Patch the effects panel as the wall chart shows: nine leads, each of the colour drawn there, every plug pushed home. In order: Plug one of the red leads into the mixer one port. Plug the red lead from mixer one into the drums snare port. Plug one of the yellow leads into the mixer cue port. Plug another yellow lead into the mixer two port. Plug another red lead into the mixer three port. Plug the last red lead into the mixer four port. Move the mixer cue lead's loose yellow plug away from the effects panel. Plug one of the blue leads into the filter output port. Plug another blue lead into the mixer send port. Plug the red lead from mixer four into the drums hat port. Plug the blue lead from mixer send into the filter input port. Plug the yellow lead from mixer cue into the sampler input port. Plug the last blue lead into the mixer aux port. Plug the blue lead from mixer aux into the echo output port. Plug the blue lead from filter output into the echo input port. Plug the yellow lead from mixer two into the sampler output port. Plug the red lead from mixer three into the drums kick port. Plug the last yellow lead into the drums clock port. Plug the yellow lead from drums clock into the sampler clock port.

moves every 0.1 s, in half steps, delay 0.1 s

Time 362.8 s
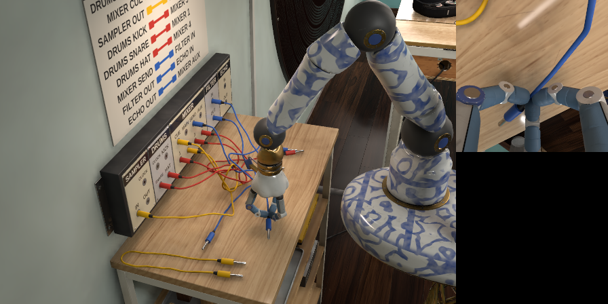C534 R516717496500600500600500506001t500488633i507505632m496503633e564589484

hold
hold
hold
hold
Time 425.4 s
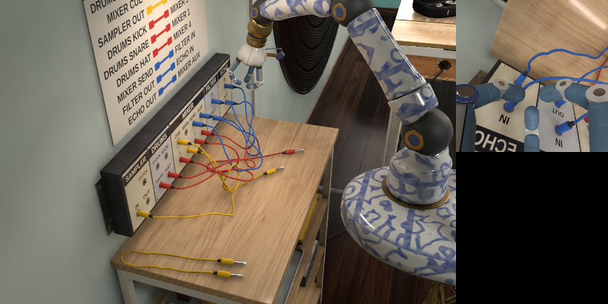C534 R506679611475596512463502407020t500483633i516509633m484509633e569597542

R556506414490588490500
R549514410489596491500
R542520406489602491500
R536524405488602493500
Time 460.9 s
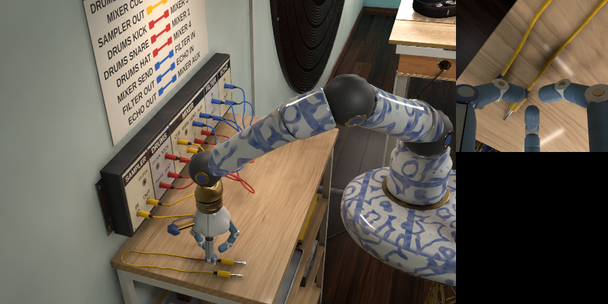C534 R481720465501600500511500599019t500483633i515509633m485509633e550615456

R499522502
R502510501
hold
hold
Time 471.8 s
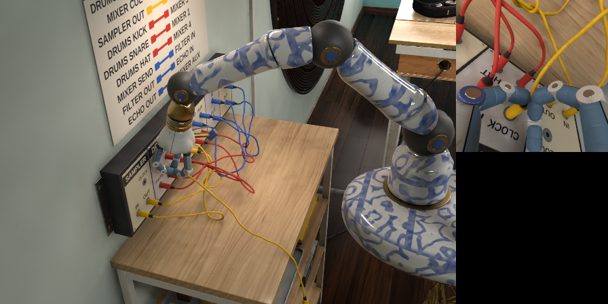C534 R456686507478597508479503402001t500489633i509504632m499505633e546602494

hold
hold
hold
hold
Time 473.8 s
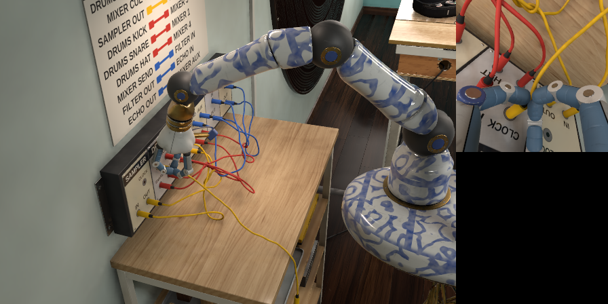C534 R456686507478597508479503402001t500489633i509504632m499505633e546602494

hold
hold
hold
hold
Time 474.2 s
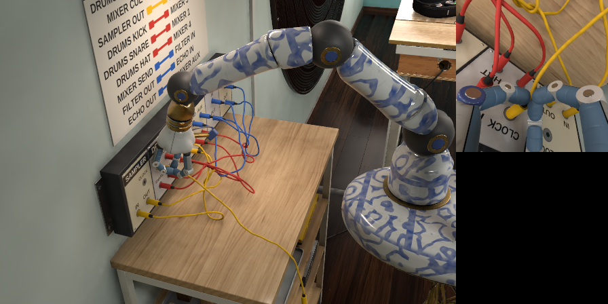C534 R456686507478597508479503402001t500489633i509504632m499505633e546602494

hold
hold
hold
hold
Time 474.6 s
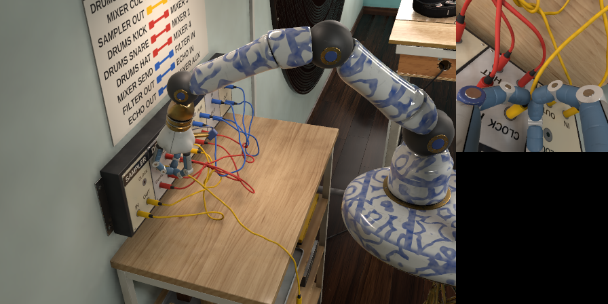C534 R455686507478597508479503402002t500489633i510503632m499505632e546602494

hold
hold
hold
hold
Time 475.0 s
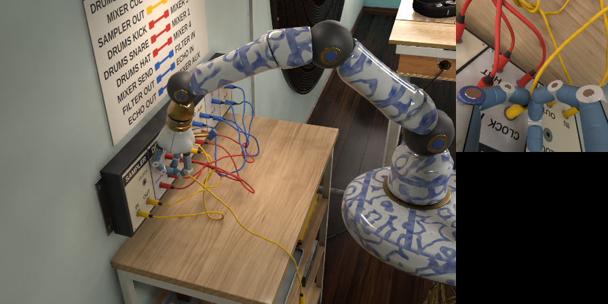C534 R455686507478597508479503402002t500489633i510503632m499505633e546602494

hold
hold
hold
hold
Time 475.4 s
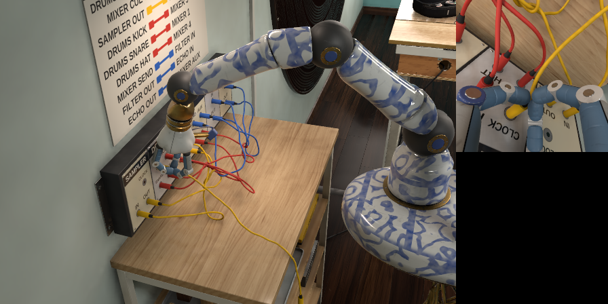C534 R455686507478597508479503402002t500489633i510503632m499505633e546602494

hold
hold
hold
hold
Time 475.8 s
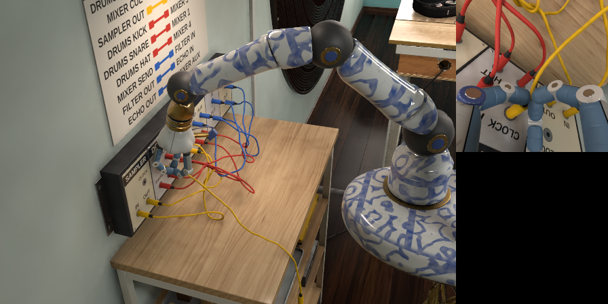C534 R455686507478597508479503402002t500489633i510503632m499505633e546602494

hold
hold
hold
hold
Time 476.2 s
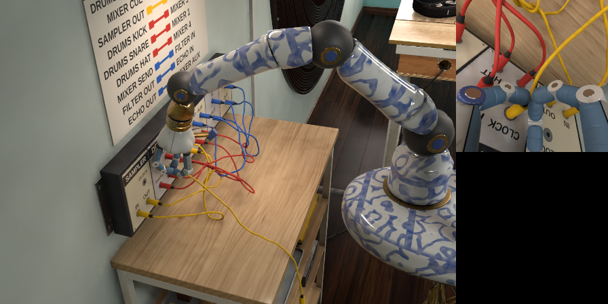C534 R455686507478597508479503402002t500489633i510503632m499505633e546602494

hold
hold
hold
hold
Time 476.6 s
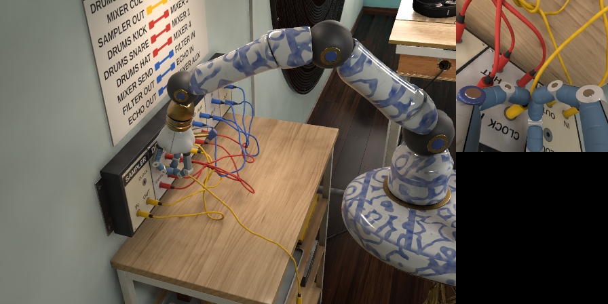C534 R455686507478597508479503402002t500489633i510503632m499505633e546602494

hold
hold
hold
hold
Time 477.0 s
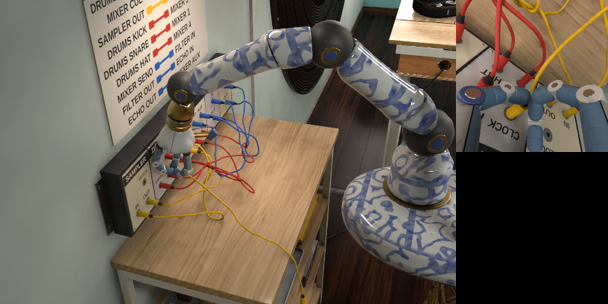C534 R455686507478597508479503402002t500489633i510503632m499505633e546602494

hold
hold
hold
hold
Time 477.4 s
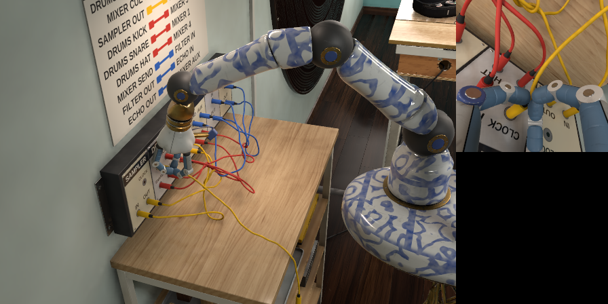C534 R455686507478597508479503402002t500489633i510503632m499505633e546602494

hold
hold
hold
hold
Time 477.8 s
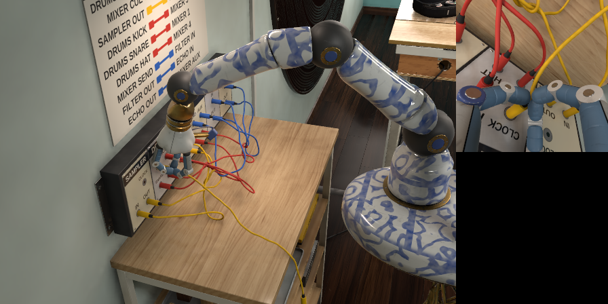C534 R455686507478597508479503402002t500489633i510503632m499505633e546602494

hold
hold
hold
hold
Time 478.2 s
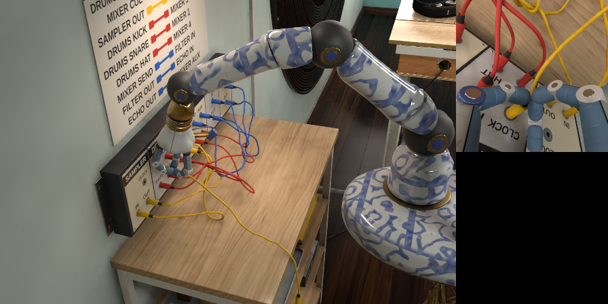C534 R455686507478597508479503402002t500489633i510503632m499505633e546602494

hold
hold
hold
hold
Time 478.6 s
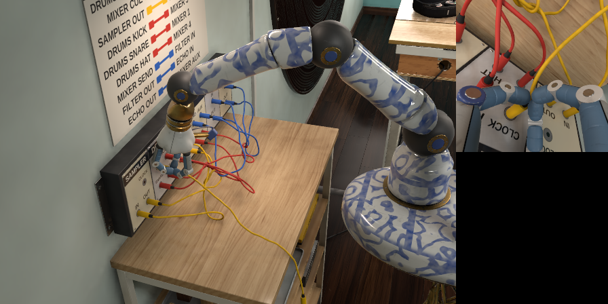C534 R455686507478597508479503402002t500489633i510503632m499505632e546602494

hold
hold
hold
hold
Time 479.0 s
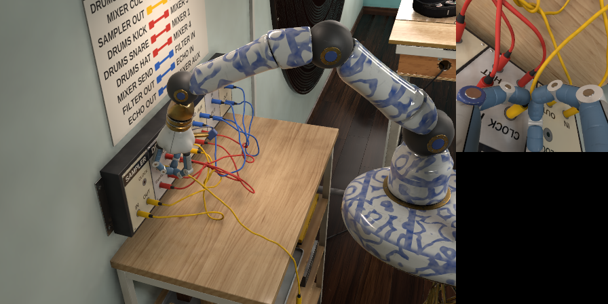C534 R455686507478597508479503402002t500489633i510503632m499506632e546602494

R493502501t500506496i490497494m505494494
R498502499t500501498i496500497m498498497
R501502498t500495500i503504500m489503500
R501500498t500493500i505506500m487504500
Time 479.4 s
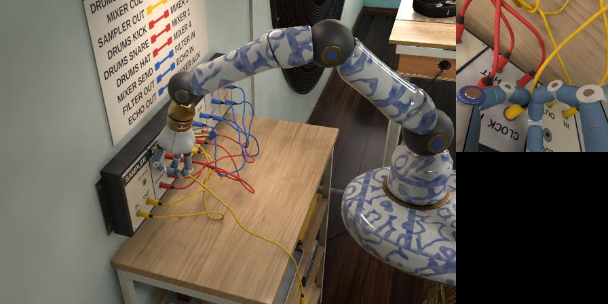C534 R456686507477597508479503402002t500489632i510503632m499506632e547601494

R504492498t500494500i506506501m487504501
R509486496t500497500m493502501
R516478493i502501500
R521476491501502498500m500499500
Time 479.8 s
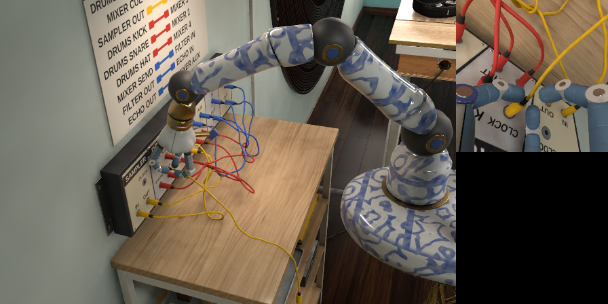C534 R456685506477597508479503402020t500482632i515509632m485510632e548600494

R537472484501510498500i499499500
R552472477499524497500
R563478469498546496500
R568488465498568496500
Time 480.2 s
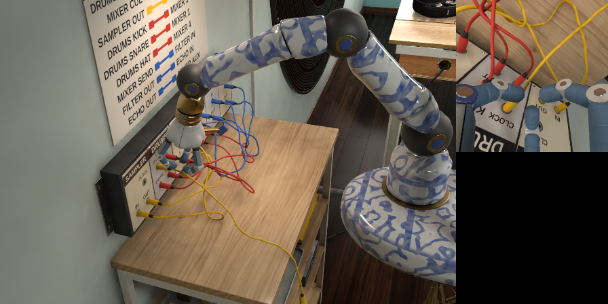C534 R464680503479597510472504404020t500482632i515509632m485509632e555594491

R569498463496586495500
R570502462494598494500e524494454
R569508463494602494500
R566512461494604494500
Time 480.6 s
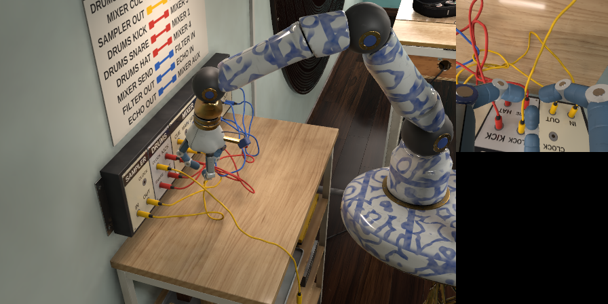C534 R478679496488598516425502434019t500482632i515509632m485509632e562590483

R567514462493604496500
R567518462491602500500
R566518461492602502500
R565520463493602501500
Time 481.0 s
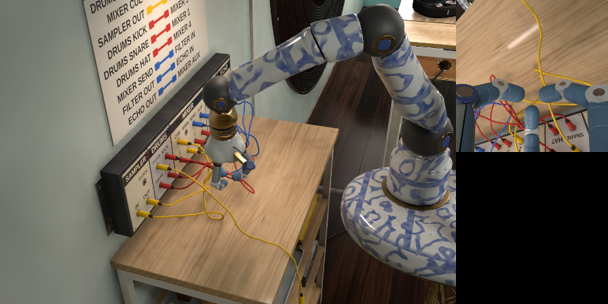C534 R493682488502599514400501502019t500482632i515509632m485509632e567589478

R565522463492602502500e531488481
R565524463494602503500
R566526461494602506500
R563528462497602505500
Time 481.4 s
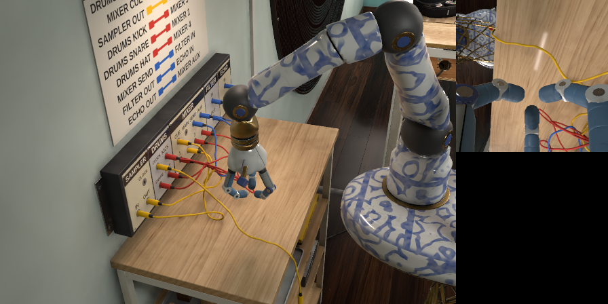C534 R506686480506600505427501569019t500482632i515509632m485509632e574586474

R561528461499600506500
R558530462501598507500
R552530470501592507500
R542528475502580505500
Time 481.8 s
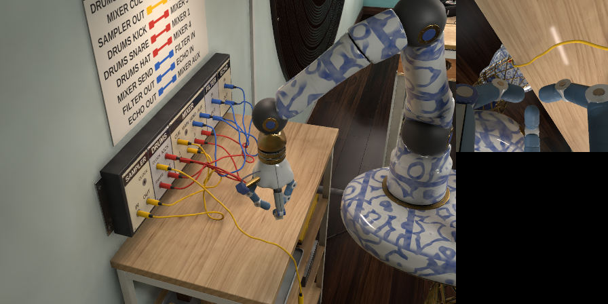C534 R519693472503600500491500600019t500482632i515509632m485509632e584583473

R525522484500556504500e519504479
R515516490501534503500e511506481
R506508497500516500500
R500502500500506500500
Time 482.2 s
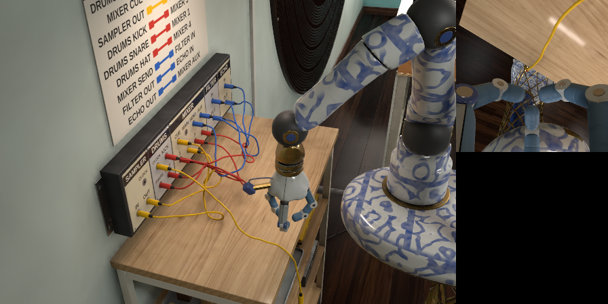C534 R525698468500600500534500594019t500482632i515509632m485509632e588583469

hold
R500500500
R500502500
R497512501500498500500
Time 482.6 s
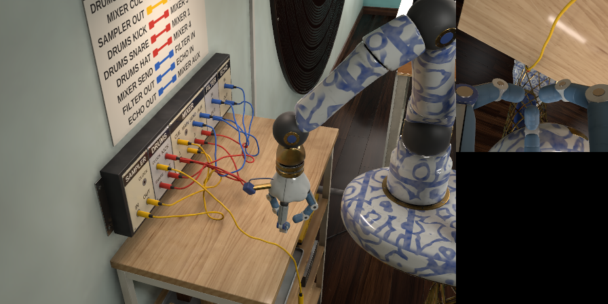C534 R525698468500600500536500593019t500482632i515509632m485509632e588583469

R494524503
R489544507500496500500
R485558510500492500500
R485566510500492500500
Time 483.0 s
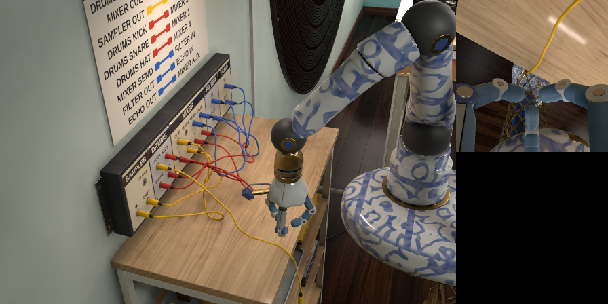C534 R524703469500600500535500594019t500482632i515509632m485509632e584586466

R486566508500494500500
R492558507
R495546504
R499530502
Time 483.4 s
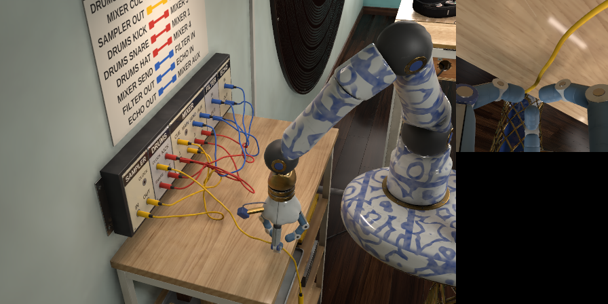C534 R521717470501600500530500595019t500482632i515509632m485509632e573593461

R500518500
R500508500
hold
hold
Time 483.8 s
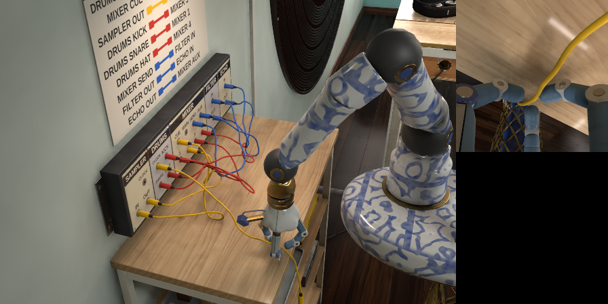C534 R521722470500600500530500595019t500482632i515509632m485509632e570595461

hold
Rt500505500i496498500m504498500
hold
Rt500505500i496497500m504498500
Rt500504500i496497500m504497500
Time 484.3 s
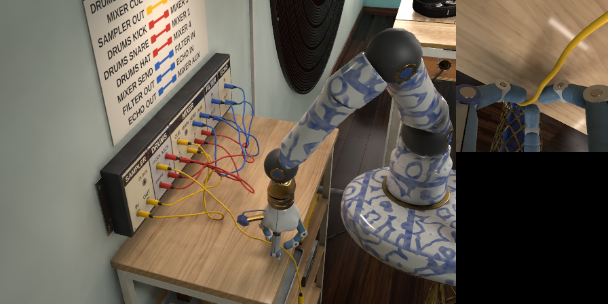C534 R521722470500600500530500595013t500486632i513507633m487507633e570595461

Rt500504500i496497500m504497500
Rt500504500i495498500m504497500
Rt500505500i495498500m505497500
Rt500505500i495497500m506497499
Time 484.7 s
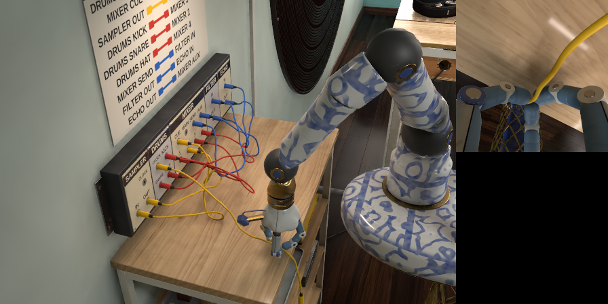C534 R521722470500600500530500595005t500489633i509505633m490505634e570595461

Rt500501499i499499499m504498498
Rt500506496i493495495m508495494
Rt500510493i488493490m513492489
Rt500513491i485491488m516490486
